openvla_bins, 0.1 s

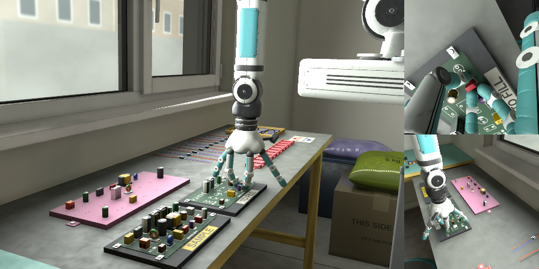R 113 131 1122, -3 98 19, -43 16 -89, 17, tips 0 -17 146, 102 -33 139, 10 13 146, -9 13 146, -96 -31 141. Camera 348, 3 -98 -18

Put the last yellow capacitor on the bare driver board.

128 124 127 128 128 128 29 128 128 128 128 128 128 128 129 128 128 128 128 126 127 126
